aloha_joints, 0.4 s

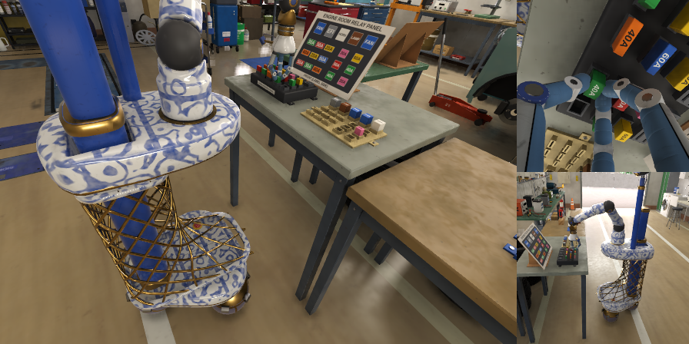R joints -63 45 -61 104 46 60 -17, 487 152 925, -1 0 -100, 100 1 -1, 7, tips 0 -22 146, 5 3 146, -5 3 146. Torso joints 534. Base. Camera -129 -655 1254, 44 64 -63, 85 -52 7
[-1.096, 0.791, -1.063, 1.815, 0.804, 1.053, -0.296, 0.05, 0.000, -0.022, 0.146, 0.005, 0.003, 0.146, -0.005, 0.003, 0.146, 0.534, 0.000, 0.000, 0.000]

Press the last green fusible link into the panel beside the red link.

[-1.092, 0.796, -1.054, 1.820, 0.809, 1.043, -0.299, 0.21, 0.000, 0.005, 0.131, -0.026, -0.015, 0.116, 0.027, -0.016, 0.115, 0.533, 0.000, 0.000, 0.000]
